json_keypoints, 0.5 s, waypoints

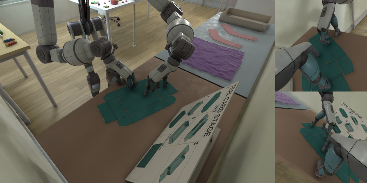R 587 -60 2, 10 4 -99, 94 33 11, 26, tips 24 26 133, 25 90 136, 8 54 93. L 707 51 17, 1 1 -100, 5 100 1, 80, tips 22 9 152, 22 -128 153, 9 -54 93. Base. Camera 1136 -379 596, -57 41 -71, 57 82 2
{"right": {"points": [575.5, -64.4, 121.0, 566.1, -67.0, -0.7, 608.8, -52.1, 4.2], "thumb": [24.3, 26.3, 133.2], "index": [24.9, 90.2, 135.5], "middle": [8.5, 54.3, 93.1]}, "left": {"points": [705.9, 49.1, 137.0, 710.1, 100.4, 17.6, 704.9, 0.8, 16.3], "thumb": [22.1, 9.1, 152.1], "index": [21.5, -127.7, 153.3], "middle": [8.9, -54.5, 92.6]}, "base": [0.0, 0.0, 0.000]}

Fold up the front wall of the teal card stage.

{"right": {"points": [595.9, -67.2, 130.7, 586.1, -69.7, 8.9, 628.8, -54.8, 13.7], "thumb": [24.3, 25.9, 133.3], "index": [24.9, 90.0, 134.8], "middle": [8.5, 54.3, 93.4]}, "left": {"points": [704.8, 47.2, 121.8, 708.2, 95.0, 3.8, 702.7, 10.2, 0.0], "thumb": [22.0, 4.7, 153.1], "index": [24.9, -122.3, 155.7], "middle": [8.9, -54.5, 92.5]}}
